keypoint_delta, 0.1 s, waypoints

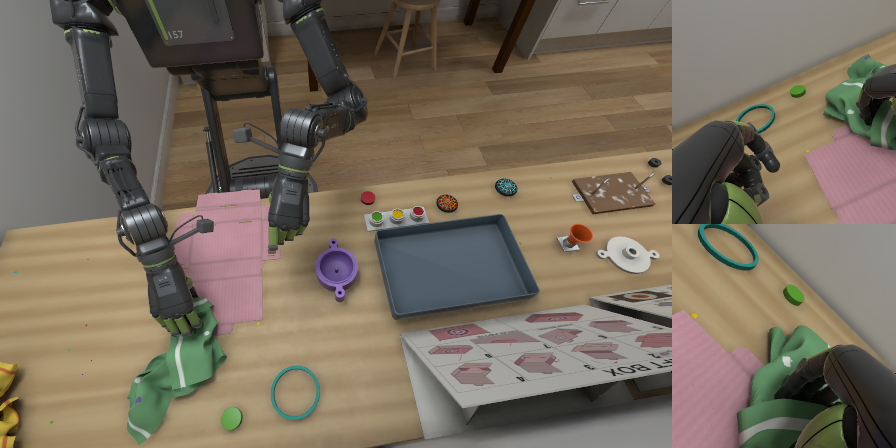R -302 729 214, 2 100 -7, 31 -7 -95, 47, tips 15 13 124, 21 74 125, 4 76 125, -12 75 121, -27 84 110. L -134 615 342, -34 93 -10, -9 8 99, 36, tips 15 -12 112, 16 -82 113, 6 -44 74, -10 -40 66, -21 -39 60. Base. Camera 749, 0 86 51, 100 0 0

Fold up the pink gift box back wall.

R500500500502500490495501511t500506500i500495500m500494500r500493500l499506498 L499500500500500504501500495t500500501i500500500m500500500r500500500l500500500 B500500500
